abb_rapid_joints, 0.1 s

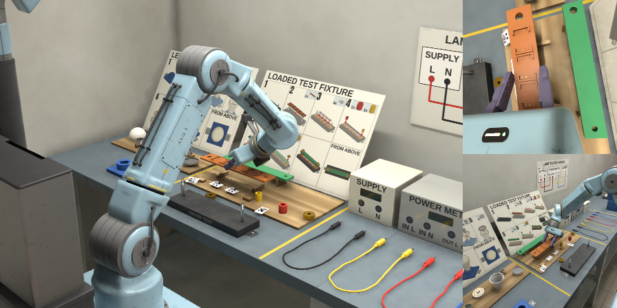R joints -4 34 -6 102 41 75 30, 572 149 79, 1 76 -65, 100 -1 0, 43. Torso joints 379. Camera -598 -945 736, 67 65 -37, 69 -72 -1
MoveAbsJ [-4.5,33.5,-5.8,102.0,40.6,75.4,30.0], vmax, fine, tool0;
g_MoveTo 42.8;
Set_torso [379.3];

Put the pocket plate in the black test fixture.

MoveAbsJ [-2.7,27.8,-5.9,111.0,40.6,74.8,26.4], vmax, fine, tool0;
g_MoveTo 33.2;
